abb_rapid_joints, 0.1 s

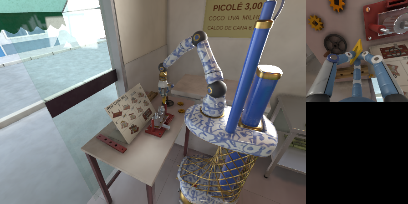R joints 45 34 37 111 -28 45 -41, 471 -115 156, -1 0 -100, 66 75 -1, 1, tips 0 -12 146, 5 4 145, -6 4 146. Torso joints 591. Base. Camera 25 886 772, 41 -74 -53, -89 -46 -4
MoveAbsJ [44.8,33.6,36.8,111.3,-28.3,45.2,-40.5], vmax, fine, tool0;
g_MoveTo 1.0;
Set_thumb [0.0,-12.3,145.9];
Set_index [5.1,4.0,145.0];
Set_middle [-5.6,3.7,145.7];
Set_torso [591.4];
Set_base [0.0,0.0,0.0];

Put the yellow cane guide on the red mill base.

MoveAbsJ [46.1,26.5,37.1,119.2,-23.6,43.0,-34.1], vmax, fine, tool0;
g_MoveTo 15.6;
Set_thumb [0.0,8.3,133.5];
Set_index [-17.1,-9.6,126.7];
Set_middle [14.4,-11.3,129.7];
Set_base [0.1,-0.1,0.0];
